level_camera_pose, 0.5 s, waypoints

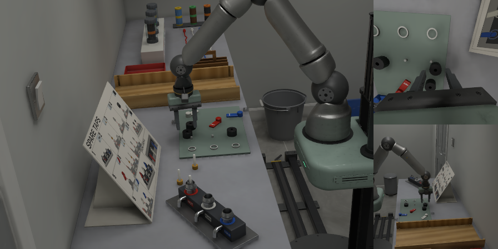R -68 855 1633, 0 100 0, -99 0 -16, 50. Base. Camera 1710, -4 46 89, 100 8 0
R483714658500600500401500484050 B500500500

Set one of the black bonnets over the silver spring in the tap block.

R483720658
